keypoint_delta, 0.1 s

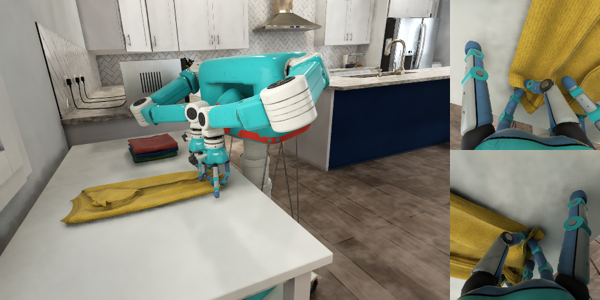R -102 360 860, -1 100 1, 100 1 2, 0, tips 0 -2 122, 86 0 117, 0 12 121, -88 0 115. L -45 360 740, 0 100 -1, -100 0 -3, 0, tips 0 6 122, 85 0 118, 0 -8 121, -83 0 118. Base. Camera 374, -2 32 95, 100 6 0

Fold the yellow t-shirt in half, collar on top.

R500502500505500501496500501t500528474i499500501m500463465r502500502 L500503500506499500497499500t500472476i499500501m500535465r503500502
